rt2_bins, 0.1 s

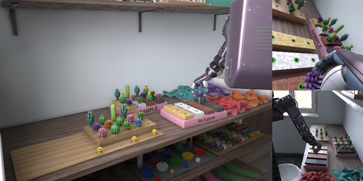R 186 -507 897, 0 0 -100, 100 -4 0, 32, tips 13 16 104, 20 60 105, 5 60 105, -9 36 47, -18 35 43. Base. Camera 198 674 1227, 26 -93 -26, -96 -27 -2

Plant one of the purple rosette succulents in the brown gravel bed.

0 128 129 126 128 128 128 202 128 128 128 128 128 128 128 128 128 128 128 128 128 128 128 128 128 128
